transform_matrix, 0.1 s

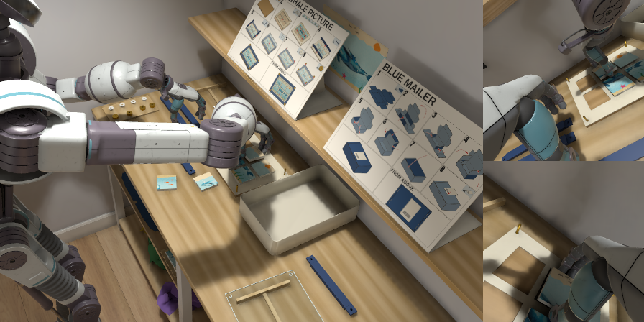R 809 27 42, -9 -9 -99, 100 -2 -9, 65, tips 21 14 153, 34 100 155, 9 100 155. L 616 208 140, 1 -1 -100, -100 -1 -1, 82, tips 21 -7 153, 33 -109 154, 9 -109 154. Base. Camera -12 -1177 1342, 39 62 -68, 87 -50 5
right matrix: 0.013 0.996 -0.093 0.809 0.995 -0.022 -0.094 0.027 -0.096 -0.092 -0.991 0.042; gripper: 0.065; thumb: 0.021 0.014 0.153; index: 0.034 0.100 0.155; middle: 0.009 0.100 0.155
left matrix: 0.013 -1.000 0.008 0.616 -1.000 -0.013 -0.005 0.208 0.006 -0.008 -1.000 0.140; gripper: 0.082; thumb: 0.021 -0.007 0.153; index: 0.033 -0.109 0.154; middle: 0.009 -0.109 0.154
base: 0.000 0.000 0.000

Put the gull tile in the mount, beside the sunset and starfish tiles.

right matrix: 0.014 0.996 -0.093 0.810 0.996 -0.022 -0.088 0.028 -0.089 -0.091 -0.992 0.039; gripper: 0.050; thumb: 0.023 0.029 0.152; index: 0.033 0.092 0.155; middle: 0.009 0.092 0.153
left matrix: 0.013 -1.000 0.008 0.616 -1.000 -0.013 -0.006 0.208 0.006 -0.008 -1.000 0.140; index: 0.033 -0.110 0.154
